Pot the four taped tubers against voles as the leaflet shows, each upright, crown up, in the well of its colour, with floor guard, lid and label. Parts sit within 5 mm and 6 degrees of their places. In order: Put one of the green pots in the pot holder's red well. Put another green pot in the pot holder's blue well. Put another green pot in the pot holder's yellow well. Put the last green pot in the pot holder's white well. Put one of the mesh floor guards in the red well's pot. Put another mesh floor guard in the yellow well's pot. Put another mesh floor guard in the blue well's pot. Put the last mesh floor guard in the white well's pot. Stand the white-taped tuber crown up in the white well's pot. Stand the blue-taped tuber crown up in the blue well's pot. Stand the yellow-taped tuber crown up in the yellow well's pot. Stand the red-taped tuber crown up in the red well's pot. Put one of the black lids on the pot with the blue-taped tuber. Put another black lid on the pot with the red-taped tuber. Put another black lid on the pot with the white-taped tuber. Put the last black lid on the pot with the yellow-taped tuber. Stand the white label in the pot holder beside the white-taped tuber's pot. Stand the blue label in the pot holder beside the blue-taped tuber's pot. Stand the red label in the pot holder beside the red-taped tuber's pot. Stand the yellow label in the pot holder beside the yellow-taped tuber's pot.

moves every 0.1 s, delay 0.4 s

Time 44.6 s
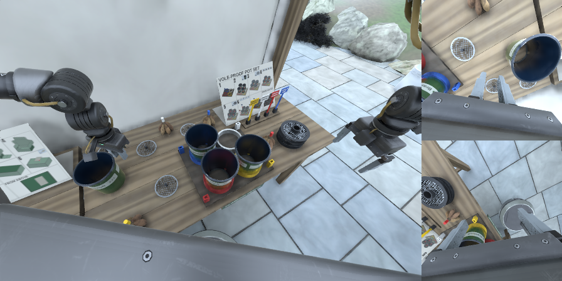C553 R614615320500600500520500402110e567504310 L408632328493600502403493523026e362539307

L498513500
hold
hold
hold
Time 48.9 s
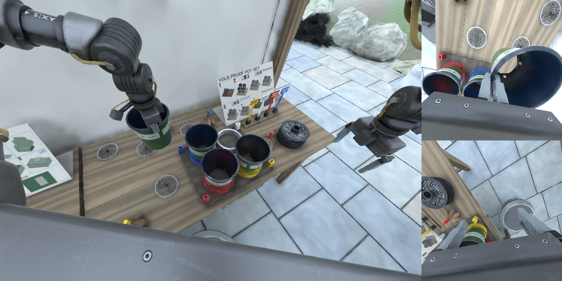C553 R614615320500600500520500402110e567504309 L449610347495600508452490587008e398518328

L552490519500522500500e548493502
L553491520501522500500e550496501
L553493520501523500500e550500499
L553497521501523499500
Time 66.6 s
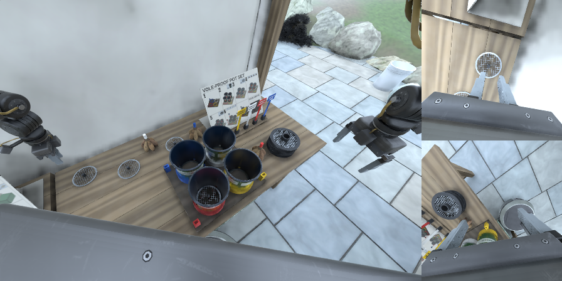C553 R614614320500600501520501402110e568504312 L332651337487599492445500584028e350554292

L499499497
hold
L501505502
L501515500
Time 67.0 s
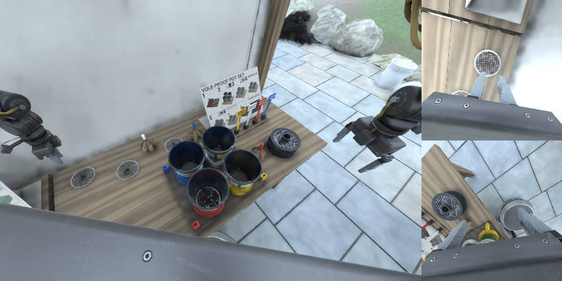C553 R614615320500600500520500402110e567504309 L332651336487599491445500584028e349553290

L500526498
L500535498e506519507
L500541499e507524509
L500542500
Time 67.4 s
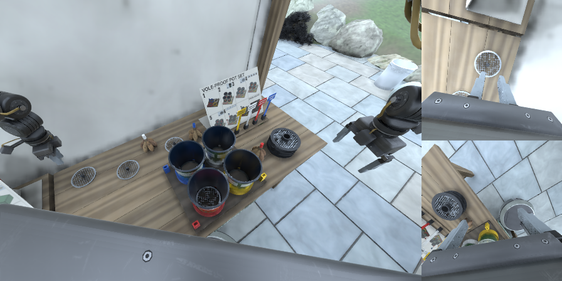C553 R614615320500600500520500402110e567504309 L332652336487599491445500584028e349554290

L500536501
L500526500
L500515499
L500506499
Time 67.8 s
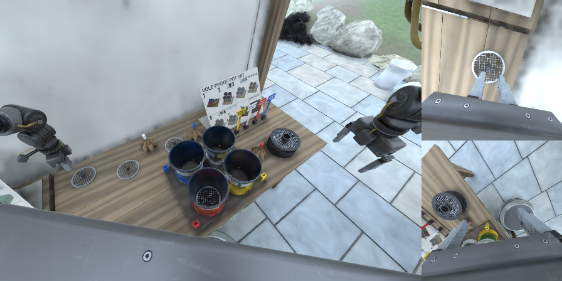C553 R614615320500600500520500402110e567504310 L332668336487599491445500584028e351561294

hold
hold
hold
hold
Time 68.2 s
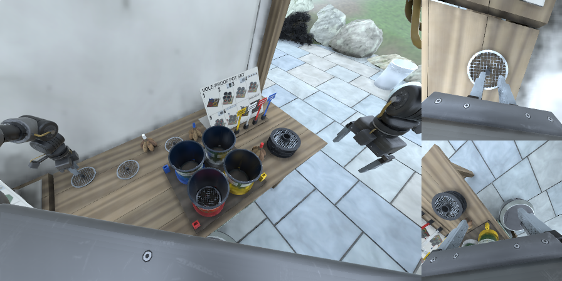C553 R614615320500600500520500402110e567504309 L332678336487599491445500584028e355568298

L502505497
L503512494
L502516494
L501517496
L501514499501500500500
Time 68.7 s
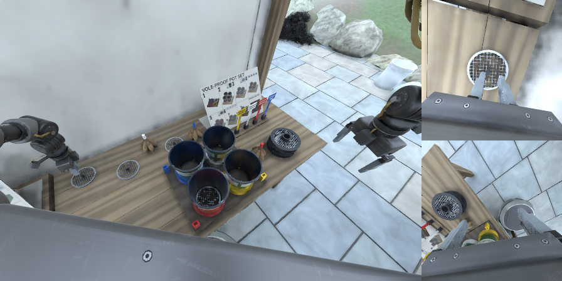C553 R614615320500600500520500402110e567504309 L332678336487599491445500584028e355568298

L501509500501501500472
L500505500
L500502500500500500500
hold
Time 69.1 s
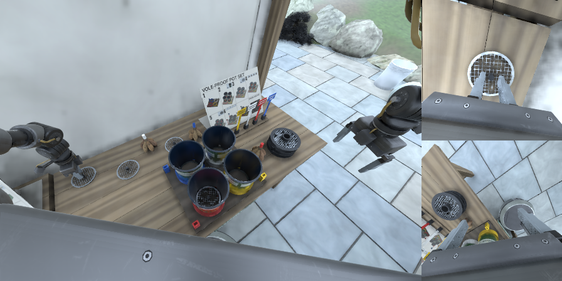C553 R614615320500600500520500402110e567504309 L333685334487599491445500584028e356571298

hold
hold
hold
L501487500
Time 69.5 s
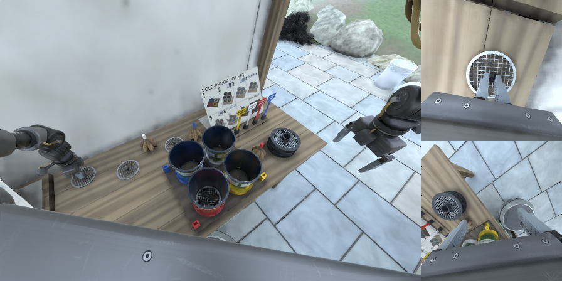C553 R614615320500600500520500402110e567504309 L333687334487599492446500584013e356573299

L504473501
L514462505500502500500
L525459509500504500500
L535461512500505500500
L542466514499505500500
L547472513499506500500e505485511
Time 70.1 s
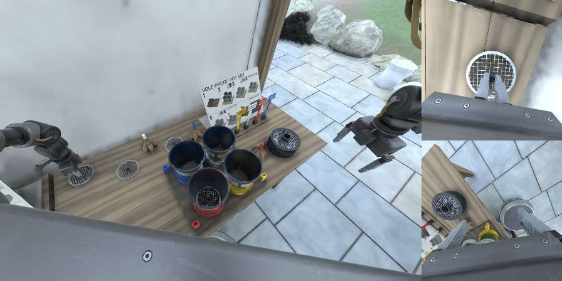C553 R614615320500600500520500402110e567504309 L334680334487599492446499584013e354569297

L549476512499507500500
L551478510499507499500
L552480508499507499500
L554482506500507500500
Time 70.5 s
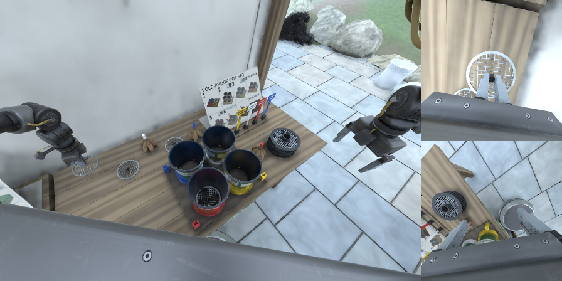C553 R614615320500600500520500402110e567504310 L349664340486599494452499588013e352561295

L554483504500507500500
L554484503499507500500e519491524
Re500500500 L554485502499507499500e524485528
Re500501500 L555486500500507499500e527484529
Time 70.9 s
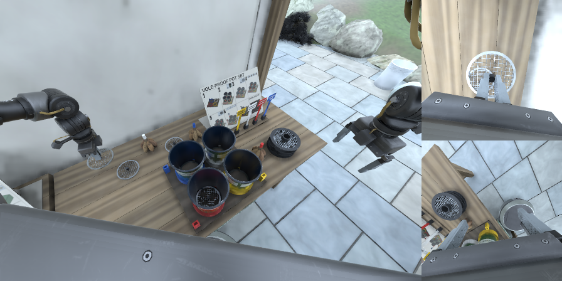C553 R614615320500600500520500402110e567504310 L371655343486599494462500593013e355557301

L555487498500507500500e531482530
L554487496500507500500e533484529
L554487496499507500500e537487529
L553488495499507500500e541483528
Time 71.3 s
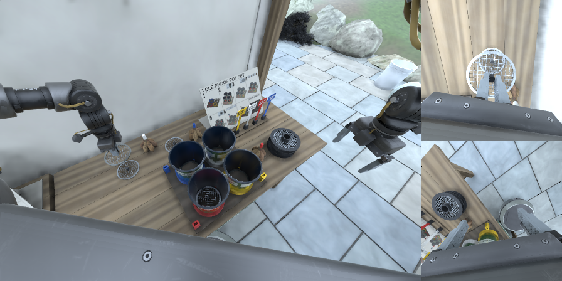C553 R614615320500600500520500402110e567504310 L394649344485599496472500596013e363553311

L554488494500507499500e542483525
L554487493500507499500e543487522
L554487492499507500500e547485521
L555487492500507500500e553479519
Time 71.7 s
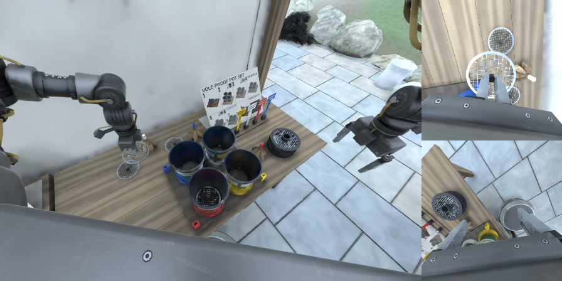C553 R614615320500600500520500402110e567505310 L417643343484599497482500598013e377547323

L554487492500507500500e554482516
L554487492500507500500e551488512
L554488492500507499500e551492508
L554489491499508499500e554486504
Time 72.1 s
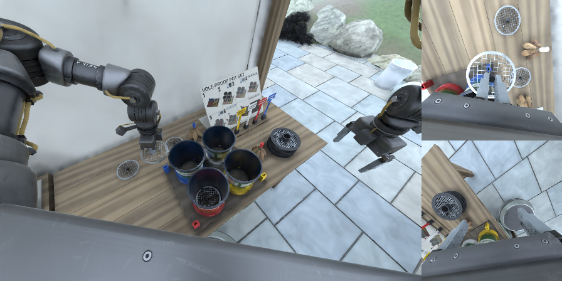C553 R614614320500600500520500402110e567504309 L440638340484599499492500600013e397539334

L553488491499508500500e556481500
L553489492500507500500e555485497
L555491491500507500500e552492495
L554492492500507500500e550496493
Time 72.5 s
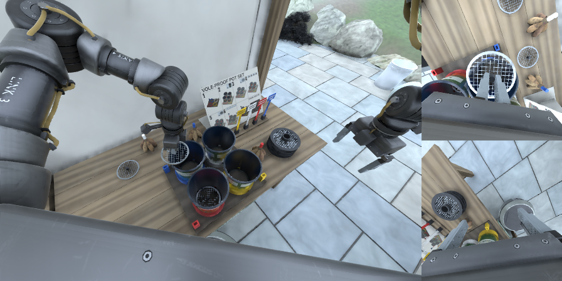C553 R614615320500600500520500402110e567504309 L463633336484599501503500600013e420533339

L555493492500507499500e551498490
L555494493500507499500
L555497493500508499500
L555502494501508500500
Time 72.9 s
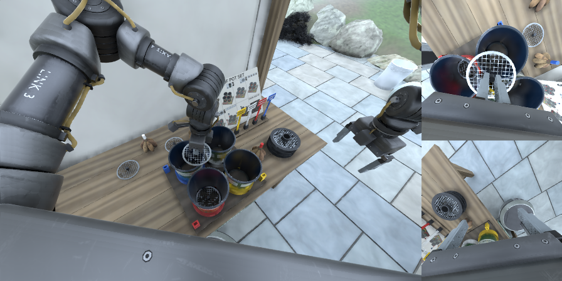C553 R614615320500600500520500402110e566504310 L486628333484599502514501599013e443527338

L554507495501507500500
L549517497500506499500
L540525498500505499500
L524528499
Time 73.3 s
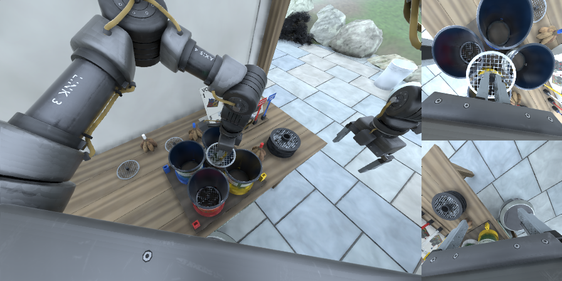C553 R614615320500600500520500402110e567504310 L507627330485599503523501597013e465527333

L510525500501502499500
L502515501
hold
hold
